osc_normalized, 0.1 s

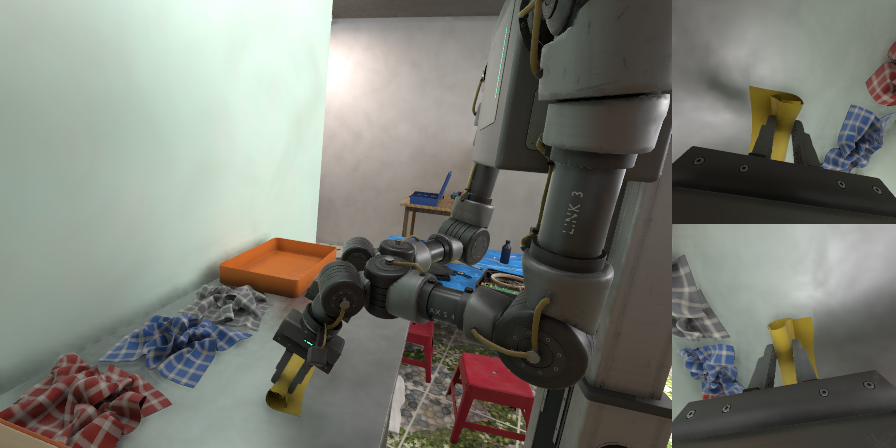R 426 -50 34, 42 3 -91, -91 -7 -42, 23. L 413 136 33, 41 3 -91, 91 7 41, 23. Base. Camera 201 670 452, 25 -94 -21, -96 -27 8

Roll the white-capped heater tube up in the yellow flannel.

[-0.002, -0.002, -0.002, 0.006, -0.076, 0.000, 0.63, -0.003, 0.000, -0.002, 0.006, -0.081, 0.006, 0.62, 0.000, 0.000, 0.000]
